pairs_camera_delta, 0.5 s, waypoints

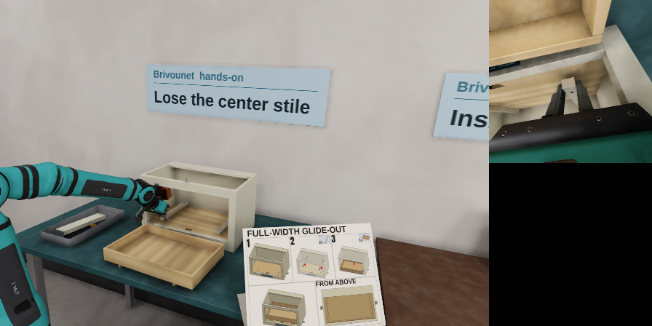R -373 245 1406, 19 58 79, -94 -13 33, 22. Base. Camera 687, 4 -97 -26

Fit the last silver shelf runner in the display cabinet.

position x=+0 y=+15 z=+4 rotation rx=+0.0 ry=-0.3 rz=+0.1 grip=-22 | base forward=+0 left=+0 turn_left=+0.0
